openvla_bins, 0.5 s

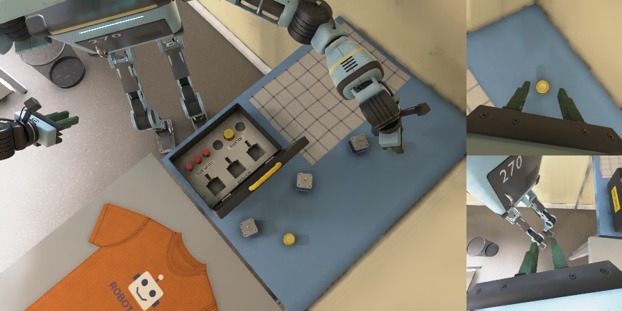R -448 -103 963, 40 -34 85, 87 45 -22, 25. L 468 -45 997, 58 32 75, -12 94 -31, 56. Base. Camera 1829, -7 -32 -94

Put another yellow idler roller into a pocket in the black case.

128 128 128 128 128 128 57 137 129 131 127 126 118 129 128 128 128
